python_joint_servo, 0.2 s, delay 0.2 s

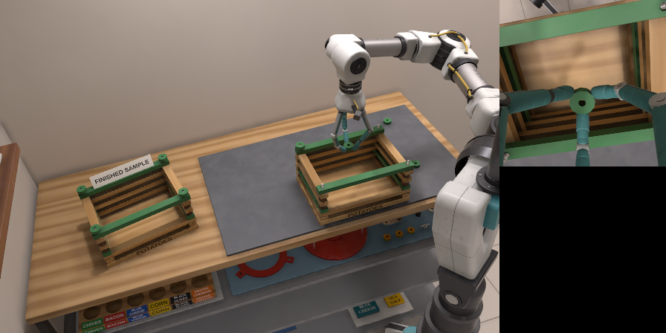R joints 99 48 -78 110 -81 104 -134, 445 -150 209, 0 0 -100, 95 30 0, 23, tips 0 -18 199, 14 9 199, -17 10 199. Torso joints 310. Base. Camera -151 800 1144, 55 -50 -66, -74 -67 -11
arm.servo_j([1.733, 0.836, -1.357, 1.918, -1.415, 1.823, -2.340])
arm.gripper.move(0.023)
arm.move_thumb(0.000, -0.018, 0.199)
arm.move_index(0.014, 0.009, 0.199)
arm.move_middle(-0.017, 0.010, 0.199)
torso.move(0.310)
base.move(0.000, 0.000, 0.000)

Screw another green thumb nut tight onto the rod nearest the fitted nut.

arm.servo_j([1.724, 0.580, -1.358, 1.859, -1.426, 1.804, -2.640])
arm.gripper.move(0.008)
arm.move_thumb(0.000, -0.007, 0.195)
arm.move_index(0.000, 0.002, 0.194)
arm.move_middle(-0.001, 0.000, 0.193)
torso.move(0.312)
